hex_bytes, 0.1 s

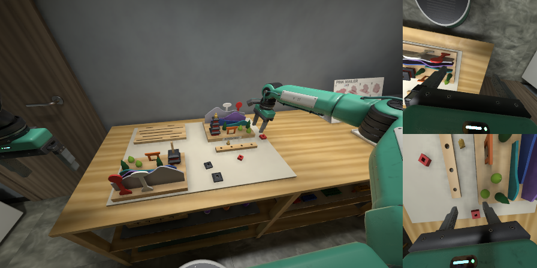R 318 450 614, -7 100 -1, -23 0 97, 61. L -419 311 228, 0 100 0, -99 0 -16, 110. Base. Head -9 39. Camera 567, 0 63 77, 100 0 0

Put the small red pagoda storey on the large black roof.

71081C87D8057D57F072B800800800800800800000800800800800800
